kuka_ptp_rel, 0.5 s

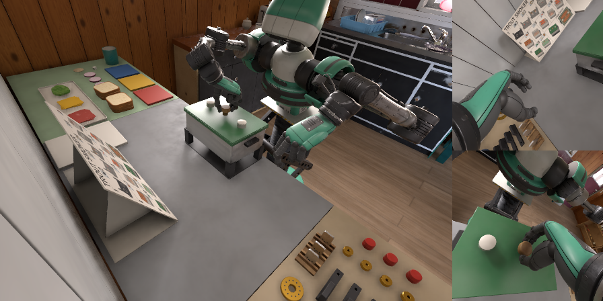R joints 118 -3 -92 51 139 -112 -106, 456 72 200, 0 -1 -100, -98 17 0, 27, tips 15 24 124, 24 67 125, 6 66 125, -10 42 56, -22 42 51. L joints 107 89 -68 106 96 -79 3, 484 405 231, 0 0 -100, -97 26 0, 45, tips 15 -17 124, 24 -77 125, 6 -76 126, -10 -40 66, -21 -39 60. Torso joints 175. Base. Camera 904 668 638, -47 -60 -65, -82 57 7

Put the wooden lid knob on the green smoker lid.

R: PTP_REL {A1 0.65, A2 6.45, A3 -0.52, A4 7.87, A5 2.18, A6 9.82, A7 12.27}
R: GRIP(12.5)
R: SET_thumb({thumb_x -0.5, thumb_y 2.4, thumb_z -1.4})
R: SET_index({index_x 0.6, index_y -1.3, index_z -0.1})
R: SET_ring({ring_x 0.4, ring_y 1.1, ring_z -1.2})
L: PTP_REL {A1 -0.01, A2 -0.04, A3 -0.01, A4 0.03, A5 -0.05, A6 0.00, A7 0.06}
L: GRIP(44.4)
